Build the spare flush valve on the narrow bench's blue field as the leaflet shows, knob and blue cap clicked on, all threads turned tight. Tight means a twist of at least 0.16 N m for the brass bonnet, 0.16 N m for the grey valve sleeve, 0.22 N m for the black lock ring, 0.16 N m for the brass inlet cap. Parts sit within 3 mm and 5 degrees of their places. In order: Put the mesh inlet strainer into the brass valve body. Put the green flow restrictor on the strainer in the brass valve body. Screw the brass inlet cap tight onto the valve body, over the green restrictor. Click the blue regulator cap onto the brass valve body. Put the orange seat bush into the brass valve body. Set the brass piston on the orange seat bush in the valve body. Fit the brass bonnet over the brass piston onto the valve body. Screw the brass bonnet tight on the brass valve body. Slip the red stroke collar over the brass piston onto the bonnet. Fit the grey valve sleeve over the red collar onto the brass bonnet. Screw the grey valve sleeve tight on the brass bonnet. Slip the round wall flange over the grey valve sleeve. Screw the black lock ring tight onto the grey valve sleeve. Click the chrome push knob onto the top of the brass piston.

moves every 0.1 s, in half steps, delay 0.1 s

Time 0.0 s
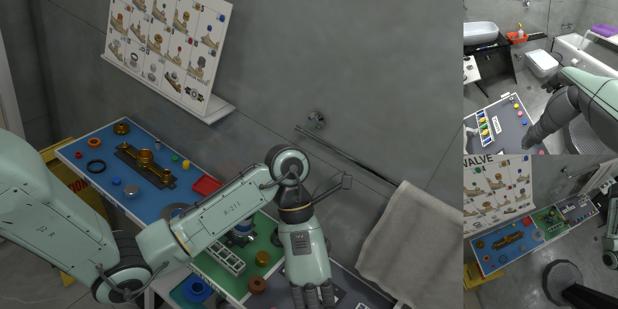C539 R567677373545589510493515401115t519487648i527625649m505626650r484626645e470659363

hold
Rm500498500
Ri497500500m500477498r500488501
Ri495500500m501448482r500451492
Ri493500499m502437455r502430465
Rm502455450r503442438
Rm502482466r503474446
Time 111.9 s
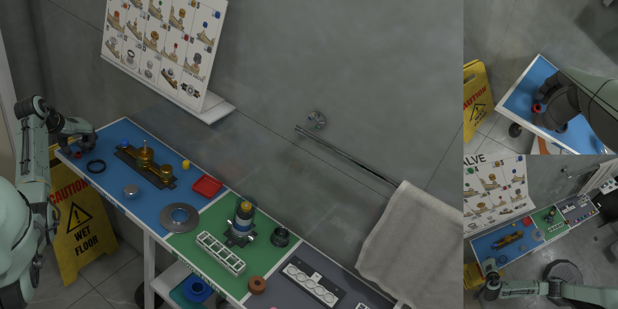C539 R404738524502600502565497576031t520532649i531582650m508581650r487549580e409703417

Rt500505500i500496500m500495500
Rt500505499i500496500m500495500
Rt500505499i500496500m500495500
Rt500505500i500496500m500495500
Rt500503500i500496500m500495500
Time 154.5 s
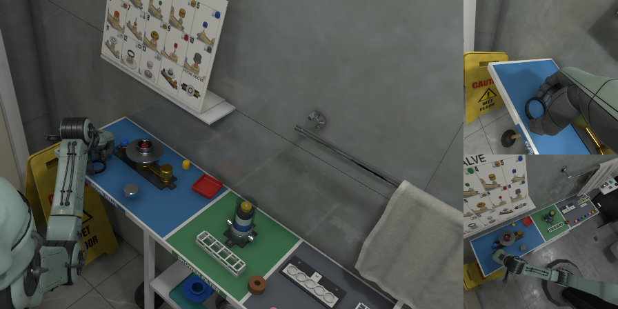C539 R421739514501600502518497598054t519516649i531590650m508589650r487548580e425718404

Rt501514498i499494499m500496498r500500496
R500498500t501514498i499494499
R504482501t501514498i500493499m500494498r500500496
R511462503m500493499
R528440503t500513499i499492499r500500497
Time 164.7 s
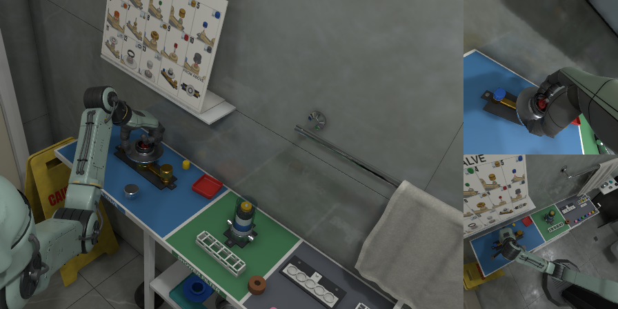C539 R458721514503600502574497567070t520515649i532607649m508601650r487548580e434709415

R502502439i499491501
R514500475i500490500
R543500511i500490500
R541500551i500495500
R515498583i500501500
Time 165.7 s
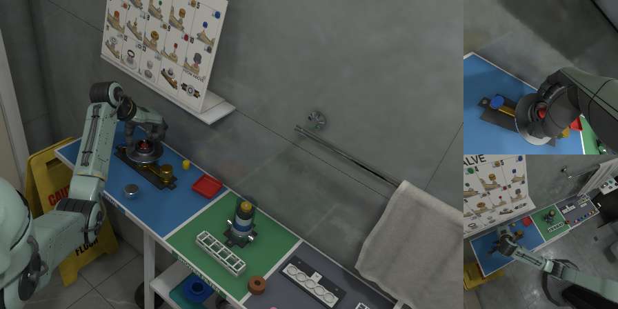C539 R456721523502600501574498567068t519512649i530599650m508599650r487548580e434701422

R532500422t500501500
R530502423
R503504437t499499500i499491500
R512502470i500489500
R540500503i500489500
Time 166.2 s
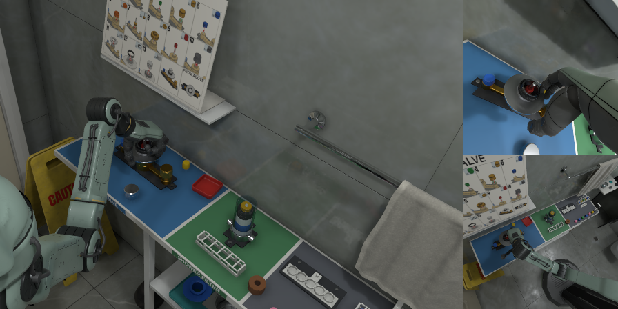C539 R459721506502600502574497567068t520514649i530604650m508599650r487548580e434713411

R531500531i500493500
R498500546i500501500
R471498554i500503500
R463498554
R477498536
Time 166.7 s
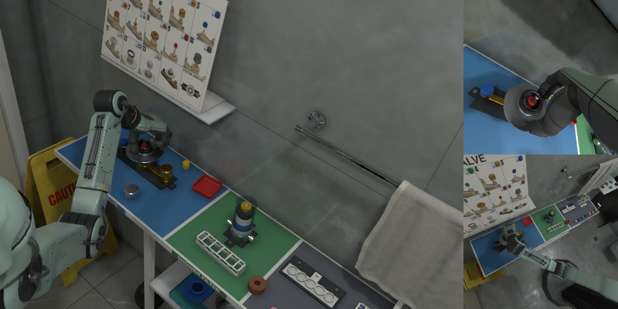C539 R460721517502600501574498567065t519514649i531598650m508599650r487548580e436707417

R495500512
R500500500
hold
hold
hold
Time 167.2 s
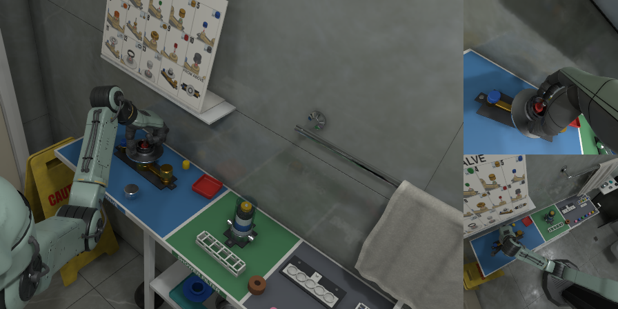C539 R458721520502600501574497567066t519514649i531598650m508599650r487548580e434705419

Rt500503500i500497500m500497500
R502502499t500505500i500495500m500495500
R500500500m500495500
R500496500t500499500i500495500m500495500
Rt500499500i500495500m500495500
Rm500495500
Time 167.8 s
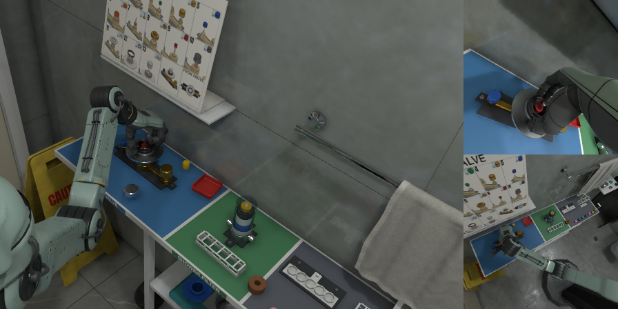C539 R458721520502600501574497567057t519516649i531593650m508593650r487548580e434705419

Ri500496500m500495500
Rt500501500i500501500m500499500
Rt501516498i499494499m500494498r500500498
R499500498500506500500t502531494i499486498m500487496r500500496
R500500500500534500500t503541489i498480495m499481493
R500500500500562500500i498481496r500500496
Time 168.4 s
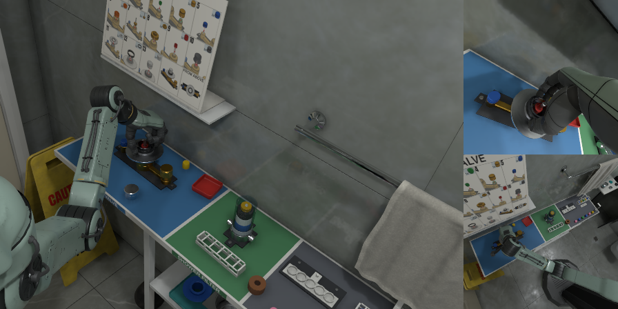C539 R458721520502600501577497563051t518519648i531589650m509588650r487548577e433703421

R502500499500574500500t507541489i497479495m499478493r500500497
R501498498500574500500t512541489m499477493r500500497
R503498495498566501500t515541489r500501497
R500498494498556501500t520541489m498476492r500501497
R498498501500550500500
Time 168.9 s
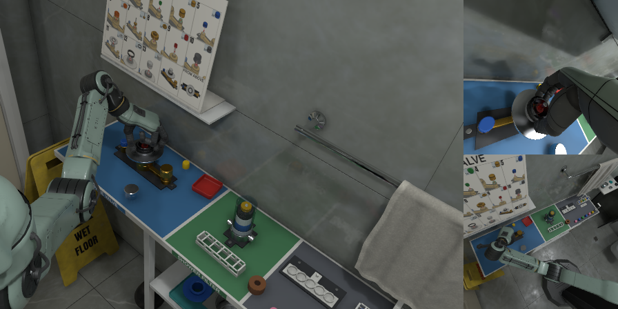C539 R459721519502600500600498506047t507520647i532586649m508587650r487549572e428687432

R499498502500540500500t524541489i496479495m499481493r500501497
R498496507500522500500
R496496509t527540489i496479494r500501498
Rt528540489i495478494m500484494r500502499
Rt529540489i495477494
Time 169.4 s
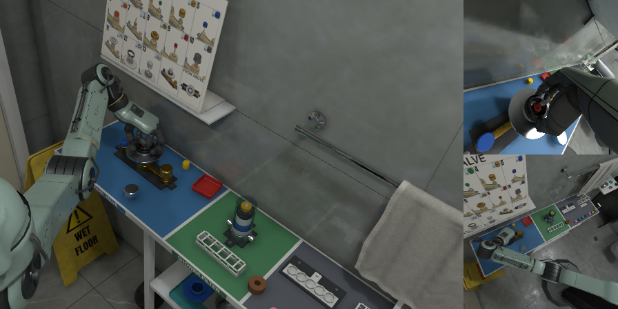C539 R459721518503600498599497484043t506523647i533587650m507584649r487550568e428680435

R499498511t518522497i497487497m500491497r500500499
R499502511t501502500i500499500m500499500r500499500
Rt500499500i501500500m499500500
R498500509i500501500m500500499r500499501
R500496506t503499500i500501500m500500499
Ri500501500m501500500
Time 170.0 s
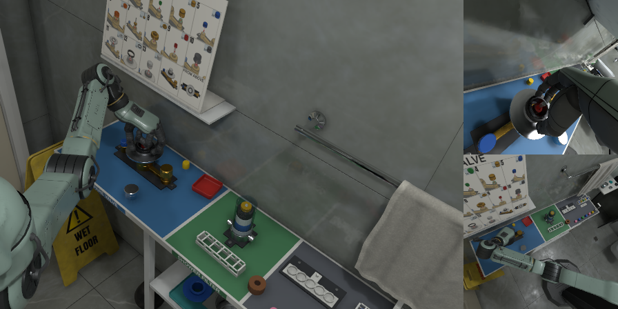C539 R459721519503600499599497483048t503520646i533589650m507586649r487551568e428679436

Rt503497500i500504500m501503500
Rt510495501i499507500m501508500r500499505
Rt515492502i499510500m501513500r500499506
Ri499508500r500498507
Rt505497501i499504500m500505500r500499506
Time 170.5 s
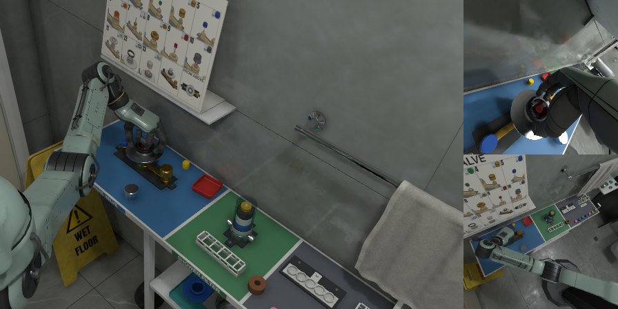C539 R459721519503600499598497483063t513514648i532596650m508595649r487549572e428678436

Rt501500500r500500505
hold
R498500499t501501500
hold
hold
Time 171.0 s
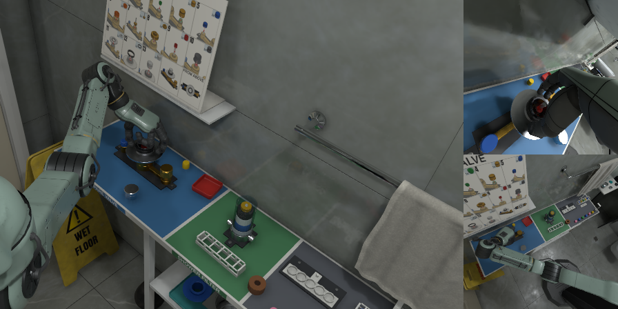C539 R458721519502600499598497483070t519512648i531600650m508600649r487549579e428678436

hold
R500484500502498499500t500503500i500497500m500497500
R500470500504498499500t500507500i499497500
R500474494510496499500t500502500i500499500m500499500
R500484485514492498500i500499500m500499500
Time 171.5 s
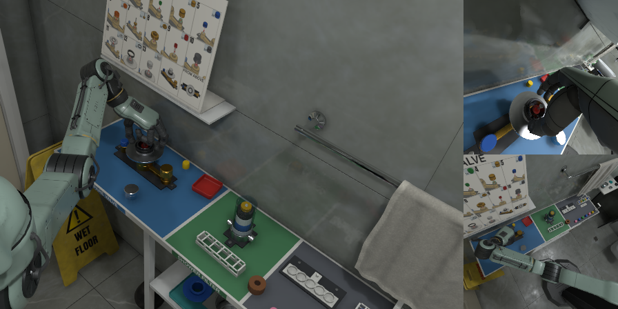C539 R458716519503600502599497484063t520516648i531598650m508598649r487549579e428679436

R500490479518490497500
R501492475520490497500
R502494470518488499500
R501494466518488499500
R499498461520490498500
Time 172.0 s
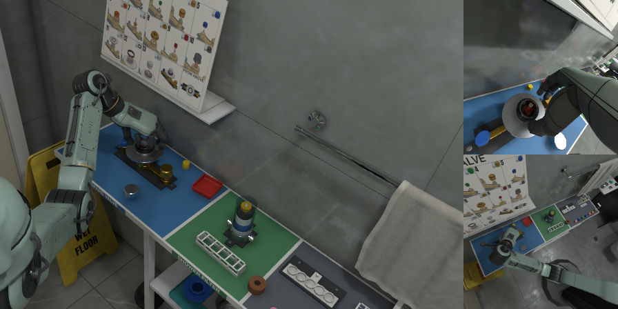C539 R458713513503598520600498494063t519515648i531597650m508597649r487549579e428697425

R497502453523490500500
R498506447525488499500
R495516439527490499500
R493524431527492501500
R493530429525492501500
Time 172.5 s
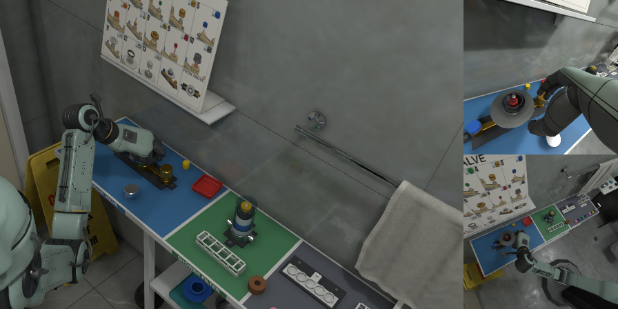C539 R457716498500589546600497505064t519515648i531597650m508597649r487549579e428722399

R491536432525494501500
R492542434525496501500
R491548438526498503500
R492554442526500503500
R492554450525500501500
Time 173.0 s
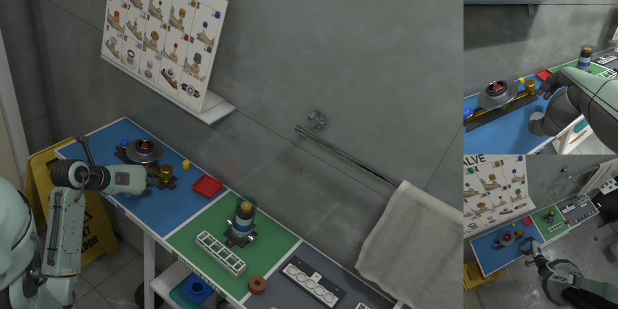C539 R455727481497575566600497508064t519515648i531597650m508597649r487549579e429737366

R494542472519498501500
R496526493513498503500
R499514502
hold
hold
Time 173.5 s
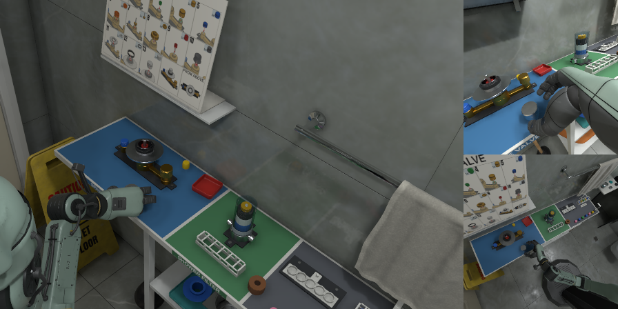C539 R454734478496567574600497508064t519515648i531597650m508597649r487549579e430739353

R501500502
R500506515t500504500i500496500m500497500
R500514529t500505500i500495500m500495500
R498518532i500495500
R499518527t500504500i500495500m500496500
R500510515t500504500i500495500m500496500
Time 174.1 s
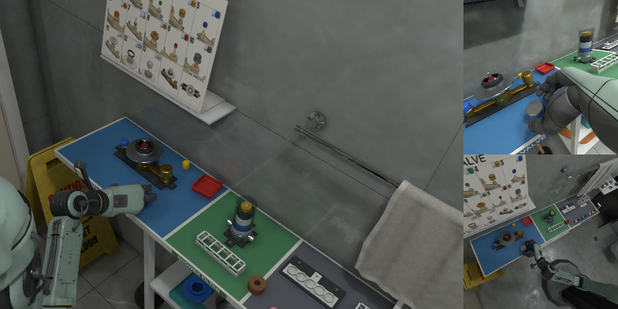C539 R454736483496567574600497508055t519519648i531593650m508593649r487549579e430738357

R499504504i500495500m500496500
Rt500503500i500495500m500496500
Rt500503500i500495500m500496500
Rt500504500i500495500m500496500
Rt500504500i500495500m500496500
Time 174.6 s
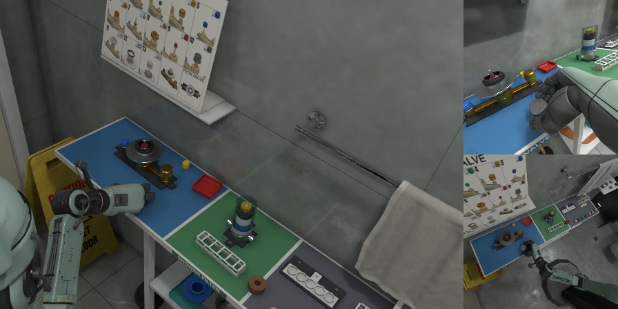C539 R453738485496567574600497508042t520524648i531584650m508586649r487549579e429738358

Rt500499500i500499500m500496500
Rm500496500
Rt500504500i499497499m501500500
Rt501513498i499493498m500498499r500500498
R500496500t501519496i499490498m500495498r500500496
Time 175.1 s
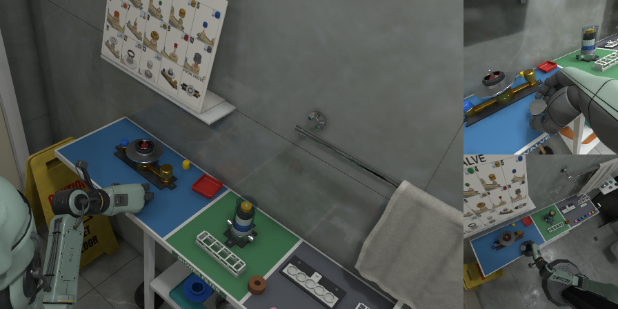C539 R453738485496567574600497508040t520523649i531582650m508582650r487549579e429738358

R501480504t501520496i499489498m500492498
R503460510r500500497
R503440526t502519496i499488497m499491497r500500497
R504426543r500500497
R502420553r500501497
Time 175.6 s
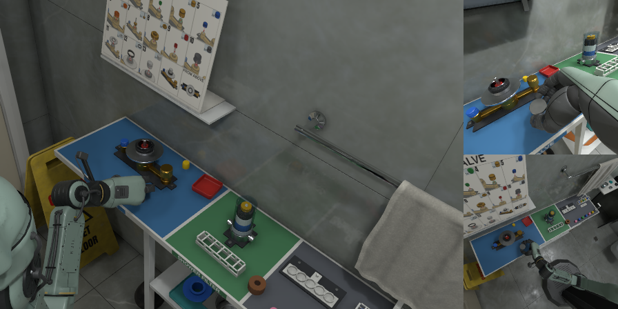C539 R454730487496567574600498508037t519526648i531581650m508583650r487549574e429737365

R502422558r500501497
R504430565502500499500
R510440572m500492498r500501497
R516458579
R521476575500500500500
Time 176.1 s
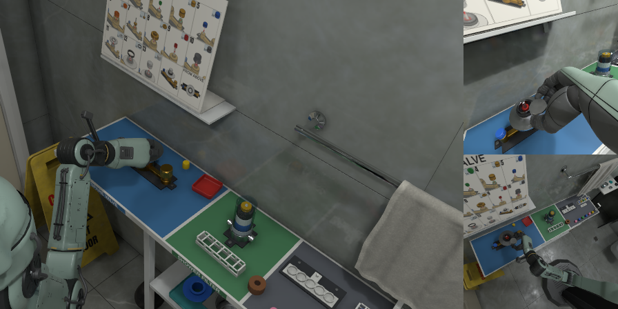C539 R455710505496567574600497508036t519526648i531581650m508582649r487550570e429728389

R517494555t503520496m500492497r500501499
R512506530
R505508511
hold
R500500500
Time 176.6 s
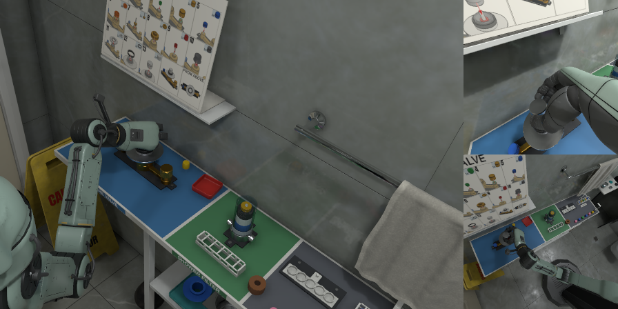C539 R459708518496567574600497508036t520526649i531581650m508582649r487551568e431722399

hold
R500502500
R498508501
R497516503
R499526502
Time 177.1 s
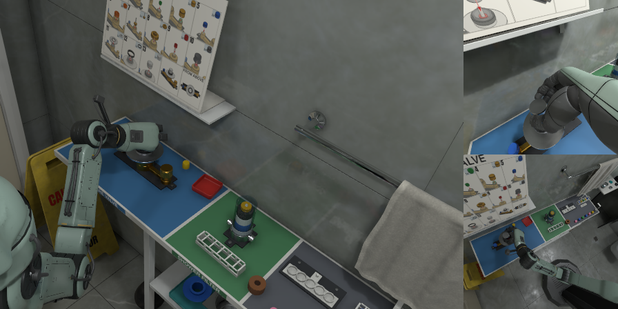C539 R459710518496567574600497508036t520526649i531581650m508582649r487551568e430723398

R500530500
R500520500
hold
hold
hold
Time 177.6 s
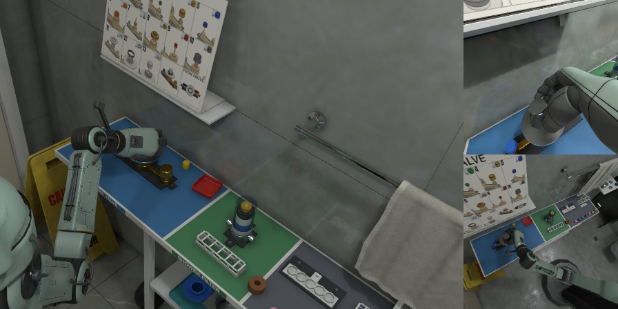C539 R459714518496567574600497508036t520526649i531581650m508582649r487551568e430724397

hold
R500502500t502515497i498492498m500495498
R500504500t500505499i499497499m500498499
R500502500t500499500i501500500m500501500
R500500500i501500500
R499500498t500499500i500501500m500501500
R499502496m500501500
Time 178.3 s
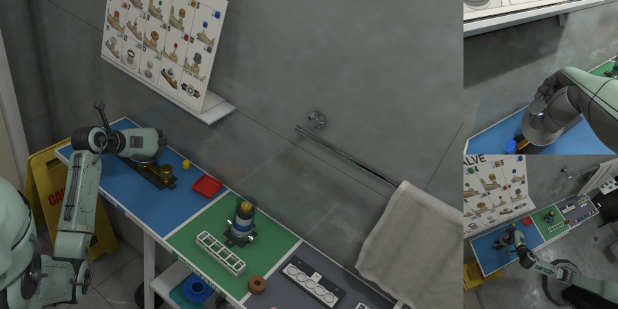C539 R459714518496567574600497508040t521524649i532582650m508583649r487551568e430724397

Rt499497500i500503500m500503500
R500494500t499494500i499508500m500507500r500499503
R500472500t499496500i499509499r500498507
R498452501t500499500i499505500r500497508
R488458501t500502500i500501500r500499507
